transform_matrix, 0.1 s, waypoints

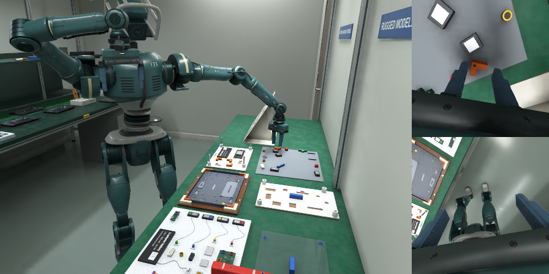R 392 -141 464, 0 0 -100, 0 -100 0, 110. L 197 750 47, 0 0 -100, -99 -12 0, 40. Base. Camera 1384 -361 616, -83 45 -32, 48 88 0
right matrix: 1.000 0.000 0.001 0.392 0.000 -1.000 0.000 -0.141 0.001 0.000 -1.000 0.464; gripper: 0.110
left matrix: 0.119 -0.993 0.005 0.197 -0.993 -0.119 -0.004 0.750 0.004 -0.004 -1.000 0.047; gripper: 0.040
base: 0.000 0.000 0.000

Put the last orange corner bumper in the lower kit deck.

right matrix: 1.000 0.000 0.000 0.392 0.000 -1.000 0.000 -0.141 0.000 0.000 -1.000 0.464
left matrix: 0.111 -0.994 0.003 0.196 -0.994 -0.111 0.002 0.752 -0.002 -0.003 -1.000 0.042; gripper: 0.039
